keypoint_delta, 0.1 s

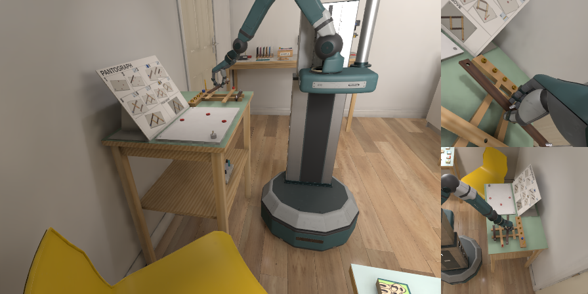R -26 295 1337, -4 100 9, -93 -6 35, 15, tips 15 31 125, 21 62 126, 4 61 125. Base. Camera 1174, -3 46 89, 100 7 0

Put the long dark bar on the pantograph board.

R500500500486499505514501495t499510498i500496499m501494498 B493500500
